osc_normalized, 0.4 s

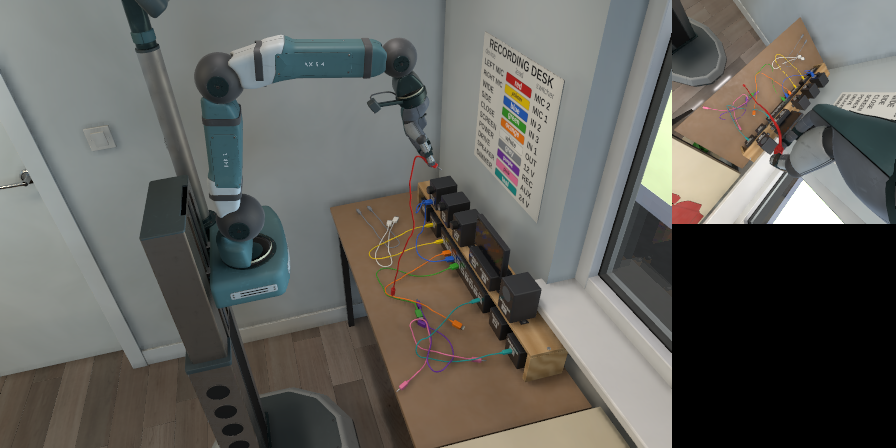R 501 -83 641, 25 -63 -74, 19 78 -60, 0, tips 16 37 124, 16 59 125, 6 45 63. Base. Camera 150 -1004 1219, 11 79 -60, 98 -20 -9

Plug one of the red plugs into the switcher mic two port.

[0.002, 0.002, 0.001, 0.000, 0.000, 0.000, 0.99, 0.000, 0.000, 0.000, 0.000, 0.000, 0.000, 0.000, 0.000, 0.000, 0.000, 0.000, 0.000]
